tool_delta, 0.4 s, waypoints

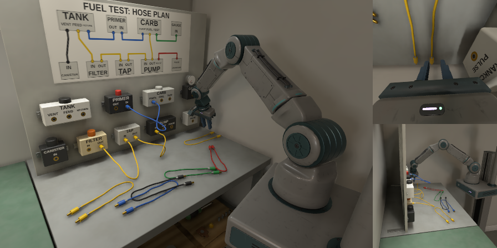R 134 452 1119, 25 93 27, -73 0 68, 28. Camera 509, 2 37 93, 100 -4 0

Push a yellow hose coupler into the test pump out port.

R492489525501499504500
